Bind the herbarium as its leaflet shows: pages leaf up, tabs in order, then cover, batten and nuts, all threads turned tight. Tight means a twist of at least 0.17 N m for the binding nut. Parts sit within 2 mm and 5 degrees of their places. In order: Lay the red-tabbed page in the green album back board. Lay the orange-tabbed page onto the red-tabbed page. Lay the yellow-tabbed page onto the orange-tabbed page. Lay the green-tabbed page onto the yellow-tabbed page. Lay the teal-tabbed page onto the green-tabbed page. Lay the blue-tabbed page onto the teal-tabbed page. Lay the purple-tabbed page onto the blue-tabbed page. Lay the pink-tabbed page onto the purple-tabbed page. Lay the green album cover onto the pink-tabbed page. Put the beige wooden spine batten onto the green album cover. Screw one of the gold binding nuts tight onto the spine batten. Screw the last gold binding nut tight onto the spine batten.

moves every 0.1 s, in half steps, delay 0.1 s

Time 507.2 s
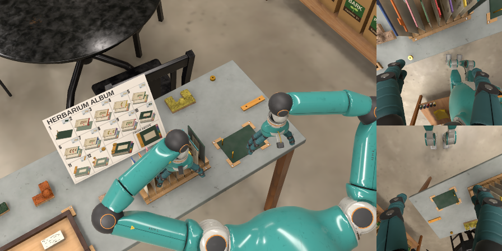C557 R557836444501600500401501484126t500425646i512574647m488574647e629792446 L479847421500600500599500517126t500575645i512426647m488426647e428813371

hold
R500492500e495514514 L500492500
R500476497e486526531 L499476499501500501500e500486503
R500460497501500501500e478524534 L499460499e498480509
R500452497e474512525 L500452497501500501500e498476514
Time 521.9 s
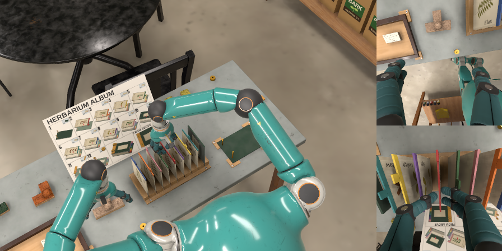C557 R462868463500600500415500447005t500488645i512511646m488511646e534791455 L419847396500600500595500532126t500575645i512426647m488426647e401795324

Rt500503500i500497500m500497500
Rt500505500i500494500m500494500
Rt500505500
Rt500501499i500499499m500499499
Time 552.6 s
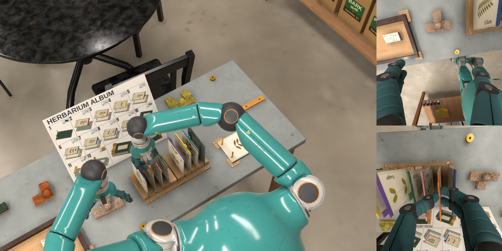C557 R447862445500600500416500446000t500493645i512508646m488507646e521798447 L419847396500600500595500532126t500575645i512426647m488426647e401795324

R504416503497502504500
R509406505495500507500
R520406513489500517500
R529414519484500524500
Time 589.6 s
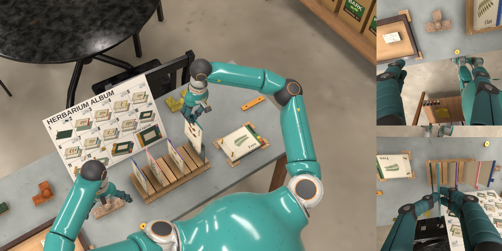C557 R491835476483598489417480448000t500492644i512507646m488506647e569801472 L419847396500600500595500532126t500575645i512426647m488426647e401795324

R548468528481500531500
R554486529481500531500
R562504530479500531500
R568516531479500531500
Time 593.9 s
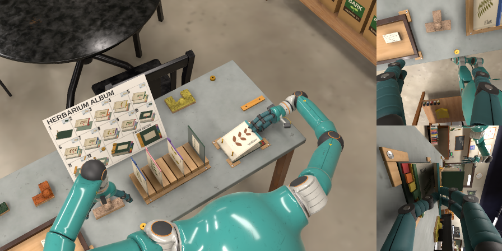C557 R552895500415515449488401491000t500492645i512508646m488507647e616863460 L419847396500600500595500532126t500575645i512426647m488426647e401795324

R498502500508500485500t500497500i500503500m500503500
R498500500508500485500t500497500
R498502500508500485500i500502500m500502500
R498502498508498485500
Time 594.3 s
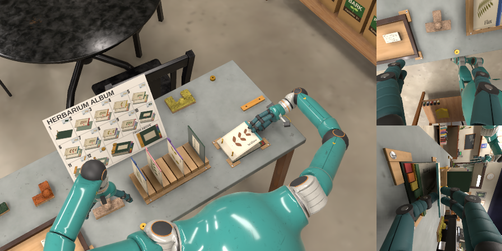C557 R552895500417527451477404485005t500488645i512511646m488510647e619859459 L419847396500600500595500532126t500575645i512426647m488426647e401795324

R500502498508498485500
R500502500508500485500
R498502500508500485500
R498502500508500485500
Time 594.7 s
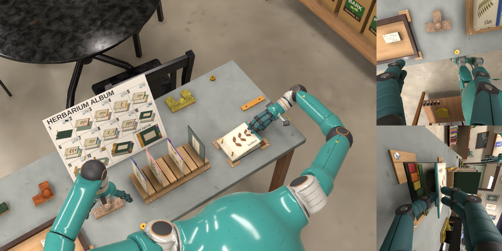C557 R552896499422540452467408478006t500487645i512511646m488511647e622855459 L419847396500600500595500532126t500575645i512426647m488426647e401795324

R498502500508500485500
R498502498508500485500
R502502500506500485500
R517502511506500487500
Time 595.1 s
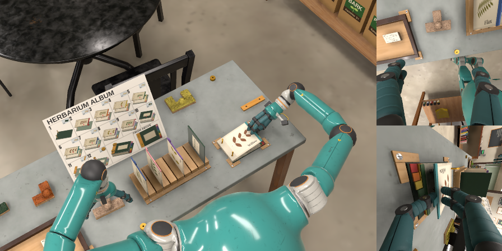C557 R551897499427551455457414473006t500487645i512511646m488511647e624852459 L419847396500600500595500532126t500575645i512426647m488426647e401795324

R529502519505500491500
R537492524505500491500
R533474521508498487500
R513450506511498481500m500501500
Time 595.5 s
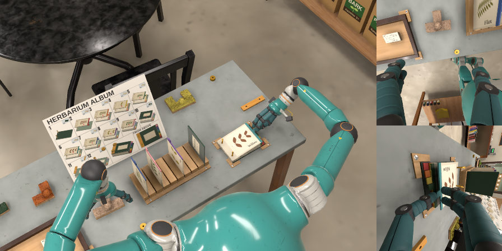C557 R558896503432559457450419469006t500487645i512511646m488511647e624848460 L419847396500600500595500532126t500575645i512426647m488426647e401795324

R490428488516500476500i500501500m500502500
R469414479518500473500t500499500i500502500
R456414473519500471500
R440426470516500472500t500498501m500501500
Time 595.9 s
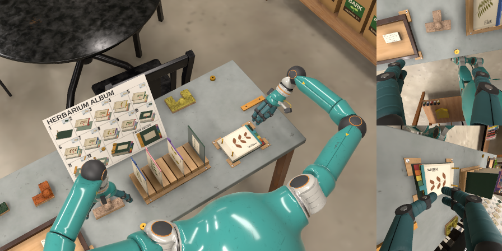C557 R555880501444576465436435460008t500487645i512512646m488513647e628836459 L419847396500600500595500532126t500575645i512426647m488426647e401795324

R426438468516500472500
R416450467516500474500
R412456466516500476500
R412460466514500476500
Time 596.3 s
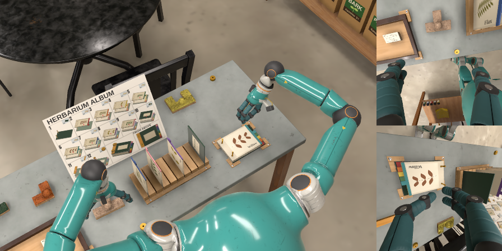C557 R538867494461589476424455453010t500485646i512513646m488513647e622827464 L419847396500600500595500532126t500575645i512426647m488426647e401795324

R410460466514500476500
R410460466514500478500
R410462466516500478500
R411466464516500478500e391454522
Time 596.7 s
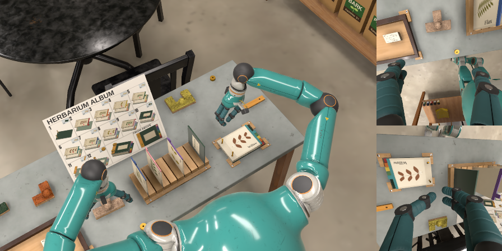C557 R518858487478597486418474449011t500485646i512513646m488513647e603821472 L419847396500600500595500532126t500575645i512426647m488426647e401795324

R409468462513500480500e387456513
R409476458510500485500
R410486454508500489500
R413494450505500493500
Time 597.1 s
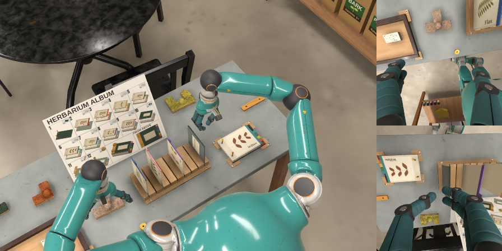C557 R498853478491600495416490447011t500485646i512513646m488513647e578813476 L419847396500600500595500532126t500575645i512426647m488426647e401795324

R413500448503500496500
R413504448502500498500
R413504448502500498500
R413504448502500498500
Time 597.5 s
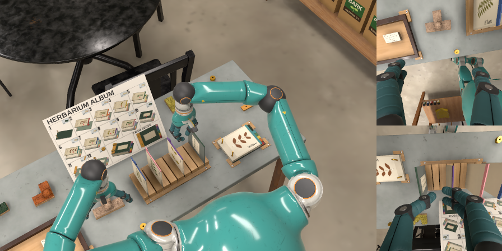C557 R479853466495600497415495447011t500485646i512513646m488513647e557810473 L419847396500600500595500532126t500575645i512426647m488426647e401795324

R413504446502500498500
R415504446502500498500
R415504446502500498500
R413504446502500498500
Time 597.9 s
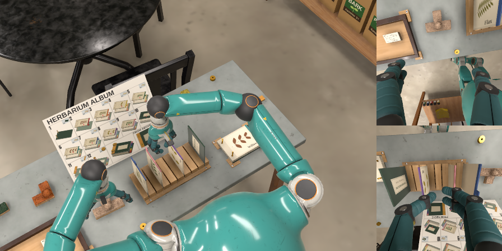C557 R460853455498600499415497447011t500485646i512513646m488513647e536808464 L419847396500600500595500532126t500575645i512426647m488426647e401795324

R415504448502500498500
R426508454502500498500
R441512462
R463518478
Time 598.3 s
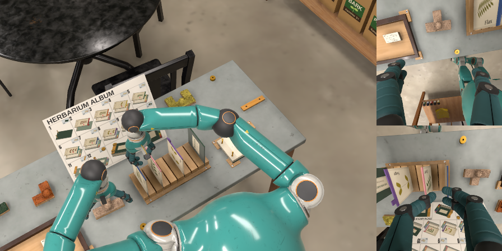C557 R442855444500600500415500447011t500485646i512513646m488513647e517808448 L419847396500600500595500532126t500575645i512426647m488426647e401795324

R485522492
R496516499500500500500
hold
hold
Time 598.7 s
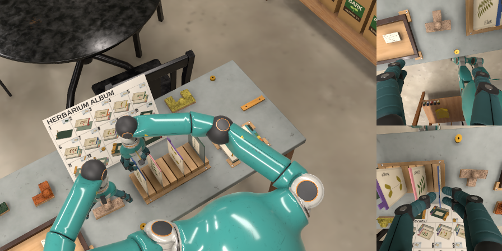C557 R439858442500600500415500447011t500485646i512513646m488513647e512810443 L419847396500600500595500532126t500575645i512426647m488426647e401795324

hold
hold
R500512502
R500526502500498500500
R500532500
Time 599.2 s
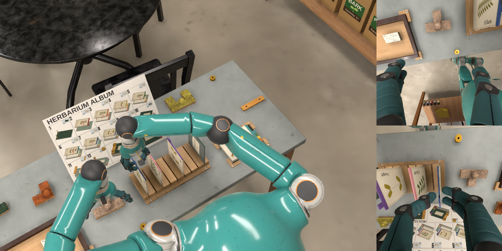C557 R439859442500600500415500447011t500485646i512513646m488513647e512810443 L419847396500600500595500532126t500575645i512426647m488426647e401795324

R500532500
R500528502
R500520500
R500512500
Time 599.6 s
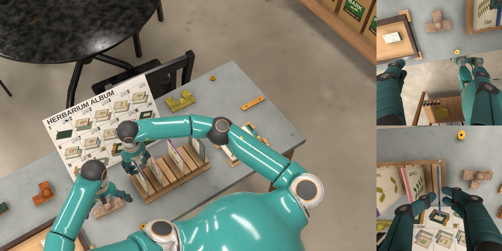C557 R439866442500600500416500446011t500485646i512513646m488513647e513814444 L419847396500600500595500532126t500575645i512426647m488426647e401795324

R500504500
hold
Rt500505500i500497500m500496500
Rt500506500i500496500m500495500
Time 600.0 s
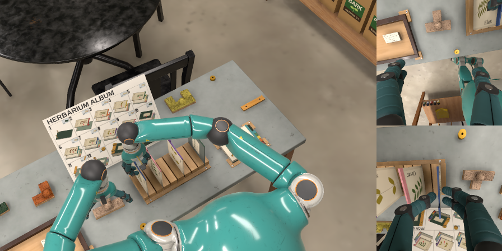C557 R439868442500600500416500446010t500485646i512513646m488513647e513815445 L419847396500600500595500532126t500575645i512426647m488426647e401795324

Rt500506500i500496500m500495500
Rt500506500i500496500m500495500
Ri500496500m500495500
Rt500502499i500499500m500499499
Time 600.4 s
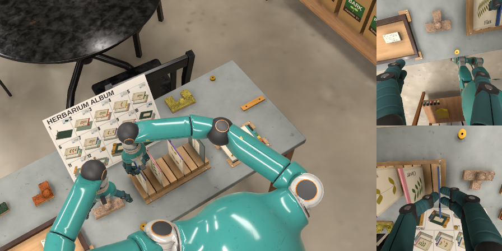C557 R439868442500600500416500446000t500492646i512509647m488509647e513815445 L419847396500600500595500532126t500575645i512426647m488426647e401795324

Rt500509495i500494497m500493496
Rt500517491i500489495m500487494
Rt500522487i500484492m500483491
R500498500t500520488m500483492
R500484500
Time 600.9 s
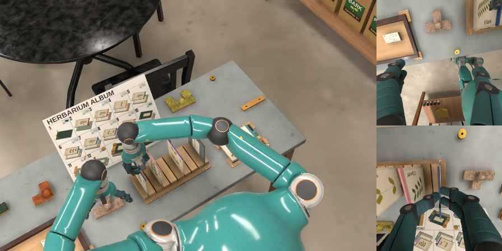C557 R439868442500600500416500446000t500493645i512508646m488508646e513815445 L419847396500600500595500532126t500575645i512426647m488426647e401795324

R500466500
R502448500500500502500
R504432503
R506416503497500504500
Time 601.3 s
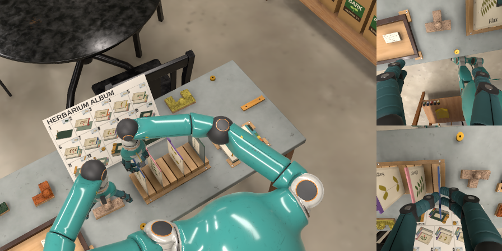C557 R439861442499600500416499446000t500494645i512508646m488508646e513811444 L419847396500600500595500532126t500575645i512426647m488426647e401795324

R508406503495502507500
R519406511489502517500
R529414521484500524500
R538424526482500527500
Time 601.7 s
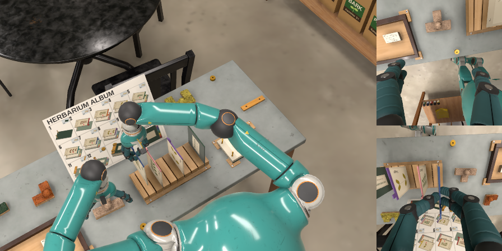C557 R441841443492600496415491447000t500494645i512508646m488508646e517801446 L419847396500600500595500532126t500575645i512426647m488426647e401795324

R542436527481500529500
R556452533481500529500
R572468542482500527500
R585488550484500522500e607548567
